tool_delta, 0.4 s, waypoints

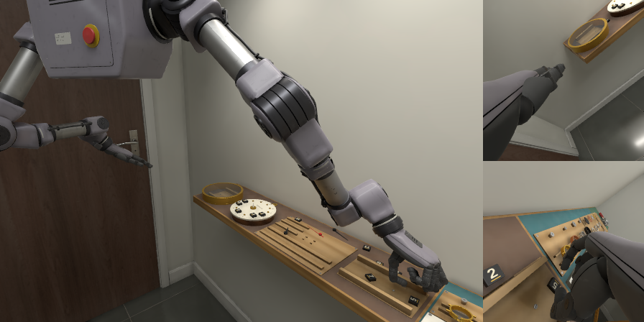R 386 440 490, -4 98 -21, 83 -8 -55, 15, tips 16 25 108, 23 67 110, 5 43 74, -11 40 66, -27 37 59. L -477 358 1040, 0 100 0, -83 0 -56, 29, tips 56 -104 75, 30 -143 96, 5 -153 102, -20 -145 97, -44 -123 85. Base. Camera 466, 0 28 96, 100 0 0

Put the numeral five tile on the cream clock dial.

R492505511498495496501t500499500i500500500m500500500r500500500l500501500 L499500500500500498499t500500500i500500500m500500500r500500500l500500500 B500500500
